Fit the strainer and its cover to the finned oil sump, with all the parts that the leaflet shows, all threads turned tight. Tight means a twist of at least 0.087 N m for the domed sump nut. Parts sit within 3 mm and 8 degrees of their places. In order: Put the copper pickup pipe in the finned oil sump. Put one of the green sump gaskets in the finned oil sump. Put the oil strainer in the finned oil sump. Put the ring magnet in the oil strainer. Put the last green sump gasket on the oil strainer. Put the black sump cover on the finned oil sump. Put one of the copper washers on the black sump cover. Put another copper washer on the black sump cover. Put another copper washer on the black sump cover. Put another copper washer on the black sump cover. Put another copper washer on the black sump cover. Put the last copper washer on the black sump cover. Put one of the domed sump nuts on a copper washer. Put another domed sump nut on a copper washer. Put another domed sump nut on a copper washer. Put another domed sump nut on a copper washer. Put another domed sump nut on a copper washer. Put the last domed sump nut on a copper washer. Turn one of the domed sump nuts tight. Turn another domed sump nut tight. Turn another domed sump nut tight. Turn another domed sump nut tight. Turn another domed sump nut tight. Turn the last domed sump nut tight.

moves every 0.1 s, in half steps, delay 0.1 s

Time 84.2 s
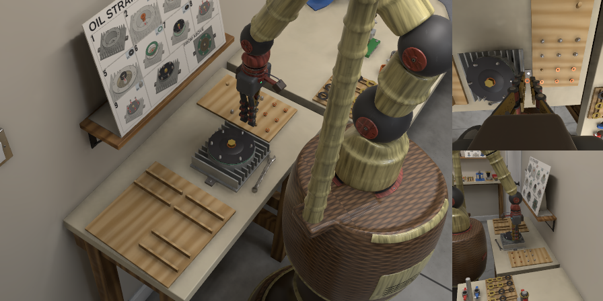C550 R521810536500600501558499581010e562653497

R487506470
R496510483
R501508492
R500506496
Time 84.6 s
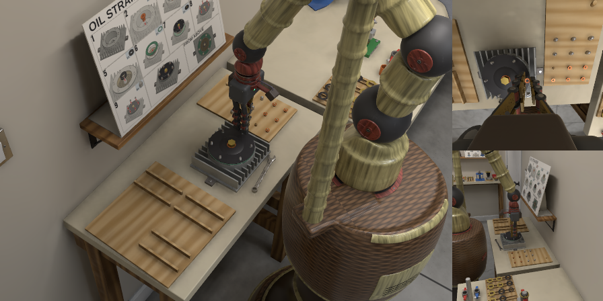C550 R517810529500600501558499581010e561652495

hold
R502500498
hold
hold
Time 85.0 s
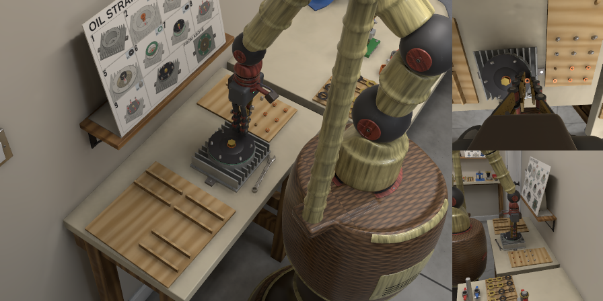C550 R516812529500600500558500581010e560653495

hold
R502500500
R502506498
R502508498
R502504500
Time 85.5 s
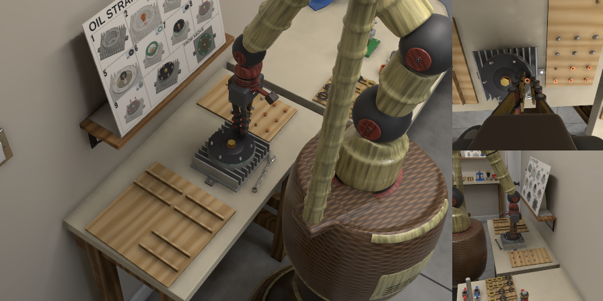C550 R517813529500600500558500581010e560654496

R502500500
R502498498
R502500496
hold
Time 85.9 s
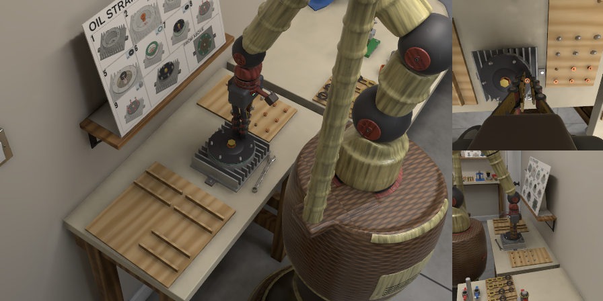C550 R516814529500600500558500581010e559654496

R504500498
R506500501
R504500500
R502500502
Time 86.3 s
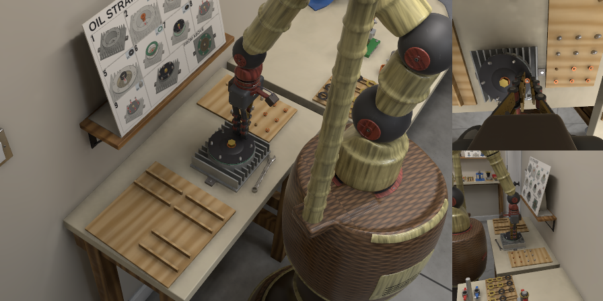C550 R517815529500600500558500581010e559654497

hold
R502500500
R502500498
R502502498
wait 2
R502498498500500500506
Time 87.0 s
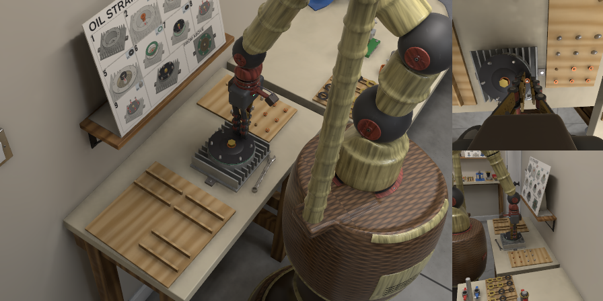C550 R517815529500600500558500581010e558654497

hold
hold
hold
hold
hold
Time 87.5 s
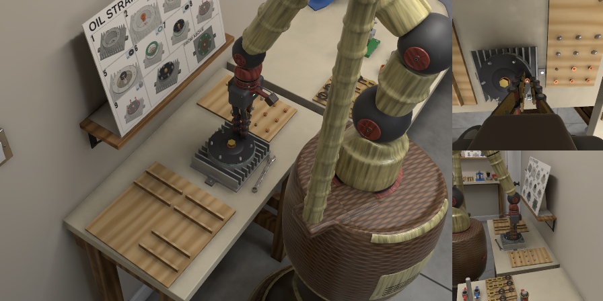C550 R517815529500600500558500581012e559654497

R504490500
R506474501
R519466512500500500506
R543470529
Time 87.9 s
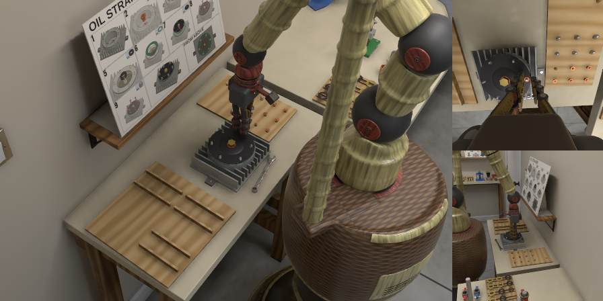C550 R517812529500600500558500581016e560653496

R562494543
R571526550
R563544545
R547546533
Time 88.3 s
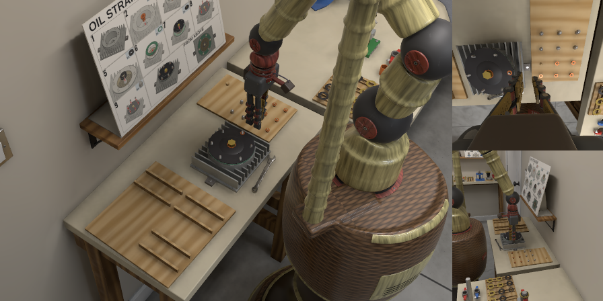C550 R526810536499600499558501581022e565652498

R530536519
R519524508
R510514503
R506510503502500500500
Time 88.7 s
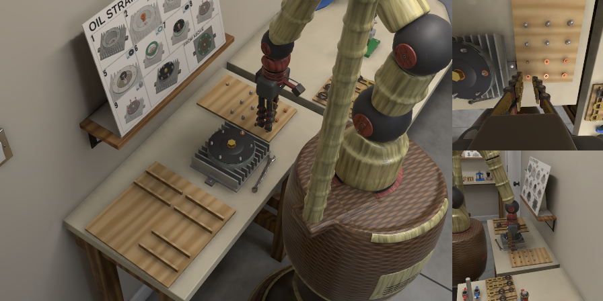C550 R535820542500600499558501581022e564657506

R504506500
hold
R502500498
hold
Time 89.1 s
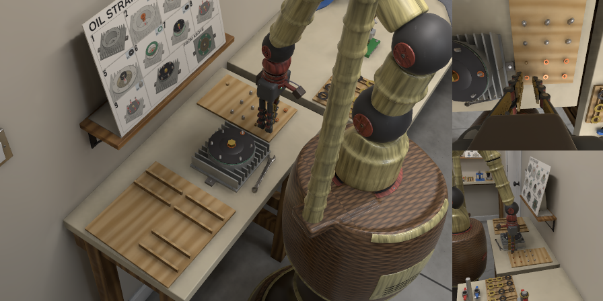C550 R536822542500600500558500581022e563658507

hold
hold
R502502498
R502506496
R502512498
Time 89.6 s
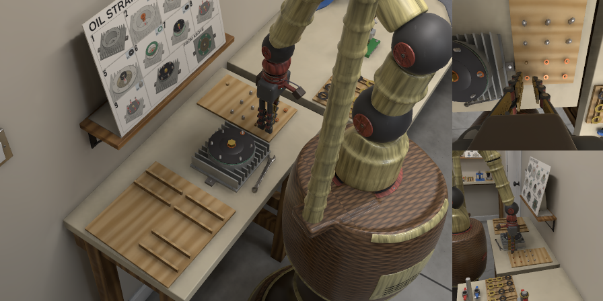C550 R536823542500600500558500581022e563658507

R502516500
R502514500
R502508498
R502502498
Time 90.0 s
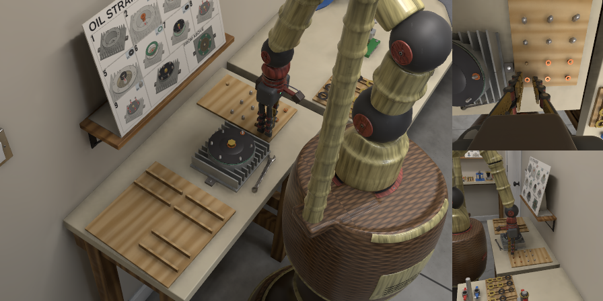C550 R536826542500600500558500581022e561660509

hold
R502498500500500500487
hold
hold
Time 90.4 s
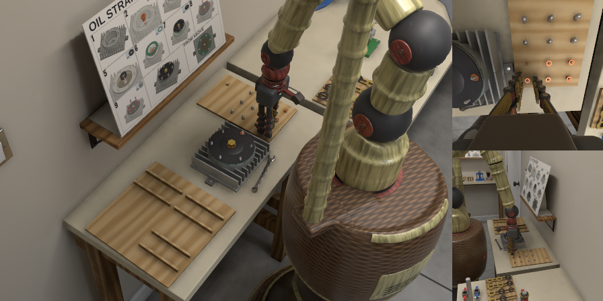C550 R536827542500600500558500581022e561661510

R502496498
hold
hold
hold
